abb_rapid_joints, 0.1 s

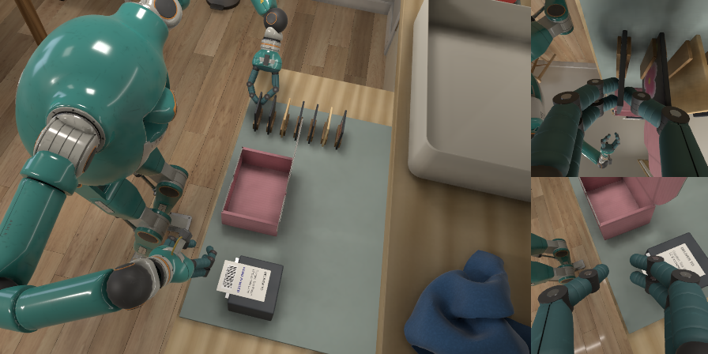R joints 1 77 44 117 120 -84 45, 374 -349 986, 23 64 -73, 94 -34 0, 24, tips 0 -21 145, 12 20 147, -12 20 147. L joints 74 102 -66 125 -43 44 18, 383 206 886, 1 -71 -71, 100 1 0, 2, tips 0 11 145, 12 -8 146, -12 -8 146. Torso joints 406. Base. Camera 538 -650 1828, -7 53 -85, 97 23 7
T_ROB_R: MoveAbsJ [1.0,77.2,44.3,116.8,120.2,-84.4,44.6], vmax, fine, tool0;
T_ROB_R: g_MoveTo 24.1;
T_ROB_R: Set_thumb [0.0,-21.2,145.5];
T_ROB_R: Set_index [11.5,20.0,146.7];
T_ROB_R: Set_middle [-11.5,20.0,146.7];
T_ROB_L: MoveAbsJ [74.2,102.3,-66.1,125.5,-43.1,43.7,17.6], vmax, fine, tool0;
T_ROB_L: g_MoveTo 1.6;
T_ROB_L: Set_thumb [0.0,10.7,145.3];
T_ROB_L: Set_index [11.5,-7.8,146.4];
T_ROB_L: Set_middle [-11.5,-8.1,146.5];
Set_torso [405.8];
Set_base [0.0,0.0,0.0];

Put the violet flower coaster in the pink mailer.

T_ROB_R: g_MoveTo 24.3;
T_ROB_R: Set_thumb [0.0,-21.6,145.8];
T_ROB_R: Set_index [11.5,19.5,147.0];
T_ROB_R: Set_middle [-11.5,19.5,147.0];
T_ROB_L: MoveAbsJ [74.9,102.9,-65.4,125.6,-42.5,44.7,18.2], vmax, fine, tool0;
T_ROB_L: g_MoveTo 0.0;
T_ROB_L: Set_thumb [0.0,1.6,141.8];
T_ROB_L: Set_index [11.5,-1.1,143.7];
T_ROB_L: Set_middle [-11.5,-1.3,143.7];
Set_base [-0.1,-0.1,0.0];
